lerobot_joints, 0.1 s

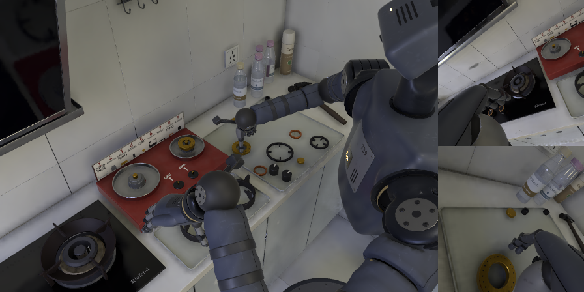R joints -2 54 -18 102 15 -95 113, 383 -498 45, 0 0 -100, -1 -100 0, 85, tips 15 -4 124, 24 97 125, 6 97 125, -10 40 66, -21 39 59. L joints 63 46 -46 123 61 -91 38, 494 150 365, 0 0 -100, -91 41 0, 96, tips 15 12 123, 21 -106 124, 4 -106 125, -13 -107 122, -28 -104 102. Torso joints 804. Base. Camera 357 603 1026, 8 -73 -67, -100 -8 -3
{"right_j1.pos": -2.4, "right_j2.pos": 53.7, "right_j3.pos": -18.3, "right_j4.pos": 102.2, "right_j5.pos": 15.4, "right_j6.pos": -95.3, "right_j7.pos": 112.9, "right_grip.pos": 89, "right_thumb_x.pos": 15.4, "right_thumb_y.pos": -3.5, "right_thumb_z.pos": 124.0, "right_index_x.pos": 23.7, "right_index_y.pos": 96.7, "right_index_z.pos": 125.3, "right_middle_x.pos": 6.3, "right_middle_y.pos": 96.7, "right_middle_z.pos": 125.1, "right_ring_x.pos": -9.8, "right_ring_y.pos": 40.0, "right_ring_z.pos": 65.8, "right_little_x.pos": -21.0, "right_little_y.pos": 39.4, "right_little_z.pos": 59.2, "left_j1.pos": 62.8, "left_j2.pos": 45.9, "left_j3.pos": -45.8, "left_j4.pos": 123.5, "left_j5.pos": 61.0, "left_j6.pos": -91.4, "left_j7.pos": 38.1, "left_grip.pos": 100, "left_thumb_x.pos": 15.1, "left_thumb_y.pos": 12.0, "left_thumb_z.pos": 123.1, "left_index_x.pos": 21.1, "left_index_y.pos": -105.7, "left_index_z.pos": 124.2, "left_middle_x.pos": 4.0, "left_middle_y.pos": -106.2, "left_middle_z.pos": 125.3, "left_ring_x.pos": -12.5, "left_ring_y.pos": -106.9, "left_ring_z.pos": 121.5, "left_little_x.pos": -28.1, "left_little_y.pos": -104.4, "left_little_z.pos": 102.2, "t1.pos": 803.8, "forward.pos": 0.0, "left.pos": 0.0, "turn_left.pos": 0.0}

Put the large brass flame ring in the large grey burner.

{"right_j1.pos": -2.3, "right_j2.pos": 53.2, "right_j3.pos": -18.6, "right_j4.pos": 101.4, "right_j5.pos": 15.0, "right_j6.pos": -95.0, "right_j7.pos": 113.0, "right_grip.pos": 89, "right_thumb_x.pos": 15.4, "right_thumb_y.pos": -3.6, "right_thumb_z.pos": 123.9, "right_index_x.pos": 23.6, "right_index_y.pos": 96.7, "right_index_z.pos": 125.0, "right_middle_x.pos": 6.3, "right_middle_y.pos": 96.8, "right_middle_z.pos": 125.1, "right_ring_x.pos": -9.9, "right_ring_y.pos": 39.9, "right_ring_z.pos": 65.9, "right_little_x.pos": -20.7, "right_little_y.pos": 39.5, "right_little_z.pos": 59.2, "left_j1.pos": 62.8, "left_j2.pos": 45.9, "left_j3.pos": -45.8, "left_j4.pos": 123.4, "left_j5.pos": 61.0, "left_j6.pos": -91.4, "left_j7.pos": 38.1, "left_grip.pos": 100, "left_thumb_x.pos": 15.1, "left_thumb_y.pos": 12.0, "left_thumb_z.pos": 123.1, "left_index_x.pos": 21.1, "left_index_y.pos": -105.7, "left_index_z.pos": 124.2, "left_middle_x.pos": 4.0, "left_middle_y.pos": -106.2, "left_middle_z.pos": 125.3, "left_ring_x.pos": -12.5, "left_ring_y.pos": -106.9, "left_ring_z.pos": 121.5, "left_little_x.pos": -28.1, "left_little_y.pos": -104.4, "left_little_z.pos": 102.2, "t1.pos": 803.8, "forward.pos": 0.0, "left.pos": 0.0, "turn_left.pos": 0.0}
